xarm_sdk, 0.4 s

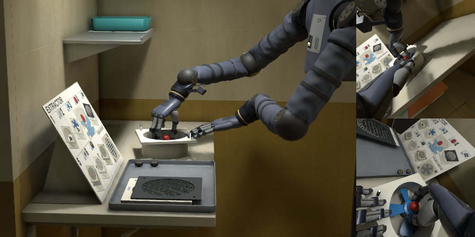R 564 -199 63, 0 -2 -100, 85 53 -1, 38, tips 15 20 124, 24 73 125, 6 73 125, -10 40 65, -21 39 59. L 391 -156 37, 19 -17 -97, -93 30 -23, 30, tips 56 -104 74, 26 -143 97, 4 -154 102, -18 -145 97, -40 -123 85. Camera 710 1782 563, -9 -97 -21, -100 9 1
right.set_servo_cartesian([563.7, -198.7, 63.4, -179.5, 0.9, 122.2])
right.set_gripper_position(335)
right.move_thumb(15.4, 20.4, 124.3)
right.move_index(23.7, 73.1, 125.0)
right.move_middle(6.1, 73.3, 125.2)
right.move_ring(-9.6, 39.8, 65.3)
right.move_little(-21.3, 38.7, 59.4)
left.set_servo_cartesian([390.7, -155.9, 36.6, -166.6, -5.6, -109.2])
left.set_gripper_position(264)
left.move_thumb(55.6, -103.6, 74.5)
left.move_index(26.4, -143.3, 97.0)
left.move_middle(4.2, -153.5, 101.8)
left.move_ring(-17.6, -144.8, 97.3)
left.move_little(-39.7, -123.1, 85.2)

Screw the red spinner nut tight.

right.set_servo_cartesian([568.0, -200.9, 64.2, -179.9, -0.1, 161.1])
right.set_gripper_position(334)
right.move_thumb(15.5, 20.3, 124.3)
right.move_index(23.7, 73.2, 125.0)
right.move_ring(-9.5, 39.8, 66.4)
right.move_little(-21.1, 38.7, 59.5)
left.set_servo_cartesian([388.5, -153.8, 26.5, -169.9, -5.9, -108.9])
left.set_gripper_position(132)
left.move_index(26.5, -143.3, 96.9)
left.move_middle(4.1, -140.6, 113.8)
left.move_ring(-16.9, -137.6, 104.6)
left.move_little(-39.7, -123.1, 85.3)
